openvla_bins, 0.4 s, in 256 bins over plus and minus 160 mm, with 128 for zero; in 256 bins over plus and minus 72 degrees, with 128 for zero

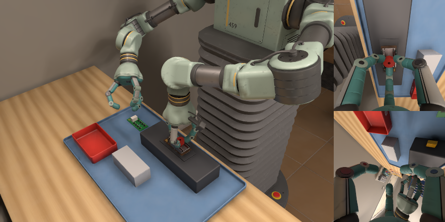R -125 -9 938, 2 97 -23, 100 -1 3, 52, tips 0 -34 135, 29 17 135, -29 17 135. L 40 88 886, 4 78 62, -38 59 -72, 21, tips 0 18 146, 16 -9 146, -16 -9 146. Base. Camera 725, -4 -78 -62

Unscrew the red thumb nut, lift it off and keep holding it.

128 128 128 128 128 128 93 128 128 128 128 128 128 128 128 128 128 128 128 124 63 76 11 128 128 128 128 128 128 128 128 128 128 128 128
